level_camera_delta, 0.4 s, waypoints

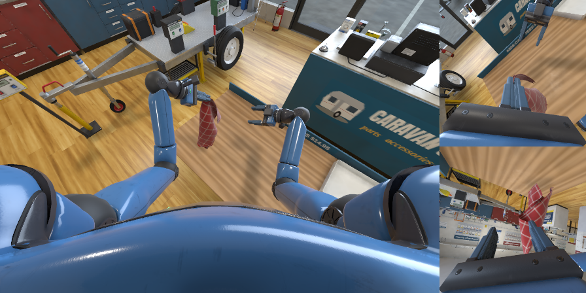R 172 602 505, -77 48 42, -27 36 -89, 66. L -59 478 499, 67 64 37, 0 50 -87, 2. Base. Head 0 62. Camera 921, 0 88 47, 100 0 0

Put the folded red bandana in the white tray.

R467504479501528515486 L500500500500500500499 B500500500
